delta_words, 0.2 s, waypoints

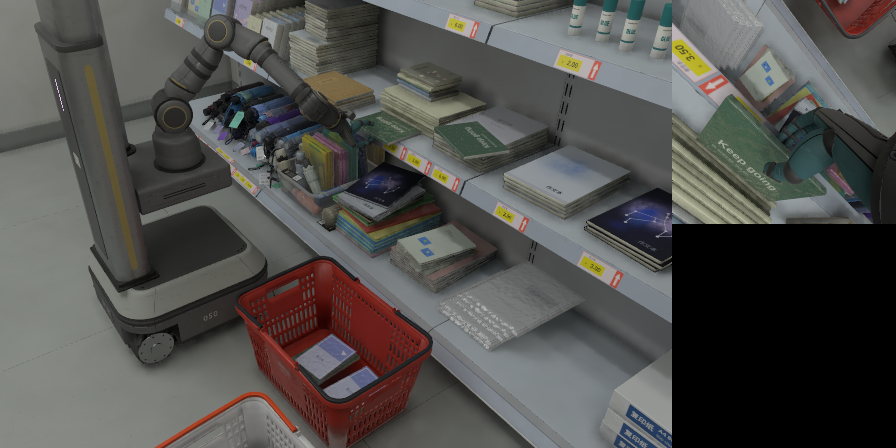R 96 762 1595, 82 7 57, -6 100 -4, 32, tips 13 17 104, 18 62 105, 4 62 105. Base. Camera 1378, 0 56 83, 100 0 0

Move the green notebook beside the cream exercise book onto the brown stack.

R right 4 up 1 away 3 tipaway 0t500500500i500500500m500500500 B500500500
